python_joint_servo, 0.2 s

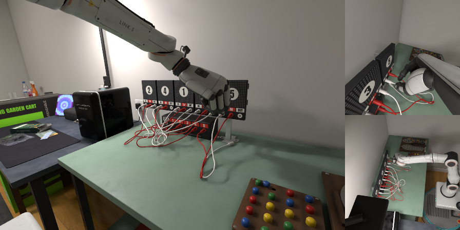R joints 2 11 98 -65 65 102, 697 -164 934, 42 0 -91, 0 -100 0, 0, tips 28 53 178, 30 83 178, 8 62 105, -14 57 94, -30 55 84. Torso joints 328. Base. Camera 131 -386 1097, 77 58 -28, 59 -81 -6
arm.servo_j([0.033, 0.199, 1.706, -1.129, 1.129, 1.773])
arm.gripper.move(0.000)
arm.move_thumb(0.028, 0.053, 0.178)
arm.move_index(0.030, 0.083, 0.178)
arm.move_middle(0.008, 0.062, 0.105)
arm.move_ring(-0.014, 0.057, 0.094)
arm.move_little(-0.030, 0.055, 0.084)
torso.move(0.328)
base.move(0.000, 0.000, 0.000)

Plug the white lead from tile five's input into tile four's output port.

arm.servo_j([0.033, 0.200, 1.702, -1.125, 1.133, 1.766])
arm.move_index(0.030, 0.082, 0.178)
arm.move_ring(-0.014, 0.058, 0.094)
